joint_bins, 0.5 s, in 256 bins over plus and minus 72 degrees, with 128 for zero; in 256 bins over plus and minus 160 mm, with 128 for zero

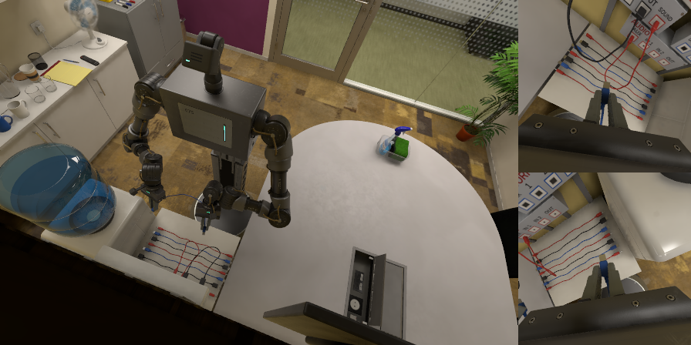R joints 8 28 -50 133 27 -102 46, 389 -180 1008, 40 3 -92, -26 -96 -14, 13. L joints 29 24 -80 124 -1 -100 102, 388 79 986, 55 0 -84, 29 -94 19, 13. Torso joints 942. Base. Camera 702 331 2128, -52 -8 -85, -33 94 11

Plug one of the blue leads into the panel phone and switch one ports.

151 129 127 120 110 128 124 0 134 109 143 118 127 124 87 0 128 128 128 128
